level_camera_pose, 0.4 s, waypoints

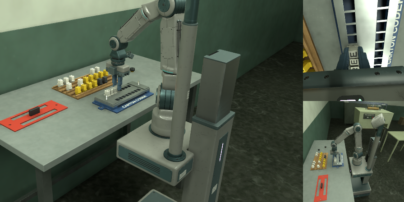R -124 667 1539, -1 100 0, 81 1 -58, 19. Base. Camera 723, 3 43 90, 100 -7 0
R469667635499600500581501442019 B500500500

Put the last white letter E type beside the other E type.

R469668635499600500581501442009
